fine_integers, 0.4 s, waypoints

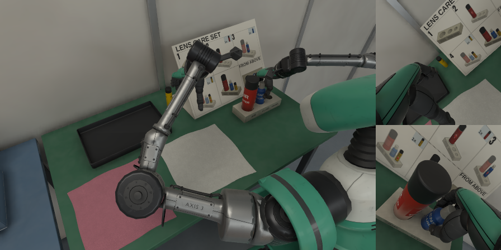R 582 -104 78, 0 0 -100, 99 15 0, 28, tips 15 24 124, 22 68 125, 4 67 125, -12 62 122, -28 64 109. L 521 227 221, 0 0 -100, -100 0 0, 96, tips 15 12 123, 21 -106 124, 4 -106 125, -13 -107 122, -28 -104 102. Base. Camera -33 470 707, 65 -26 -71, -40 -92 -3
58178,-10431,7783,20446,23849,22,2821,1500,2418,12414,2150,6790,12536,430,6688,12510,-1225,6165,12180,-2779,6371,10915,52109,22725,22122,22207,-22209,-11,9600,1508,1202,12308,2107,-10567,12423,400,-10621,12529,-1251,-10690,12154,-2811,-10440,10220,0,0,0

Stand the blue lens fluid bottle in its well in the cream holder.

58178,-10441,7387,20449,23843,23,1356,1800,4618,11814,2058,5396,12138,468,6001,12248,-1227,6111,12182,-2773,6367,10917,52087,22737,22132,22210,-22211,-5,9600,1508,1202,12308,2107,-10567,12423,400,-10621,12530,-1251,-10690,12154,-2811,-10441,10220,0,-7,-1
